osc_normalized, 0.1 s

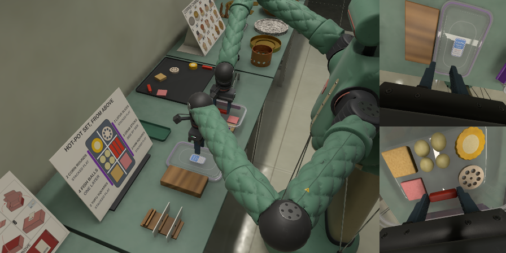R 583 -35 865, 0 0 -100, 99 -12 0, 59. L 603 333 961, 0 -1 -100, -14 -99 1, 31. Base. Camera 408 1195 1863, 19 -72 -67, -97 -26 0

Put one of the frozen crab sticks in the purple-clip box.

[-0.003, -0.005, -0.036, 0.000, 0.000, 0.000, 0.01, 0.000, 0.000, 0.000, 0.000, 0.000, 0.000, 0.44, 0.000, 0.000, 0.000]
